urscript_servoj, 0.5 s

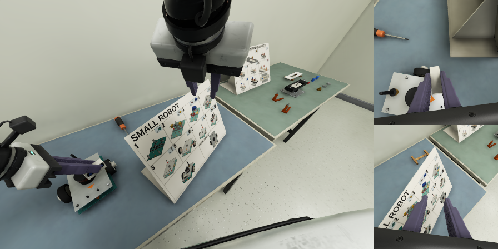R joints 139 22 -101 114 -76 96 115, 417 -116 1202, 50 -28 -82, -50 -87 0, 38. L joints 104 85 -107 133 -90 58 6, 390 243 987, 31 -37 -88, -67 -74 8, 21. Torso joints 399. Base. Camera 149 -16 1370, 68 -14 -72, -20 -98 0
servoj([2.4244, 0.3862, -1.7543, 1.9958, -1.3345, 1.6821, 2.0025]) # right
rq_move(180) # right
servoj([1.8212, 1.4863, -1.8689, 2.3272, -1.5639, 1.0175, 0.1108]) # left
rq_move(213) # left
set_torso([0.399])
set_base([0.000, 0.000, 0.0000])

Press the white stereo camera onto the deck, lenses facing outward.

servoj([2.4246, 0.3847, -1.7548, 1.9947, -1.3350, 1.6827, 2.0026]) # right
servoj([1.7337, 1.7795, -1.9830, 2.3366, -1.4191, 0.8709, -0.6137]) # left
rq_move(255) # left
set_base([0.000, 0.000, 0.0004])
